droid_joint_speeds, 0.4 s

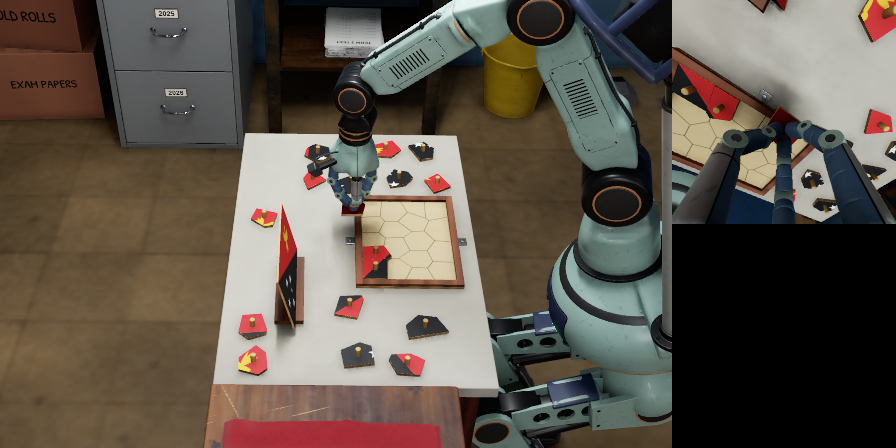R joints 12 9 109 3 48 70, 442 -89 67, 0 -1 -100, 10 -99 1, 4, tips 0 -9 146, 9 5 146, -9 5 146. Torso joints 22. Base. Camera 486 1253 1178, -1 -75 -66, -100 0 1

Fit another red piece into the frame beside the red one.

[-0.18, -0.17, 0.35, -0.04, -0.20, 0.07, 1.00, 0.000, 0.000, 0.000, 0.000, 0.000, 0.000, 0.000, 0.000, 0.000, 0.000, 0.000, 0.000, 0.000]
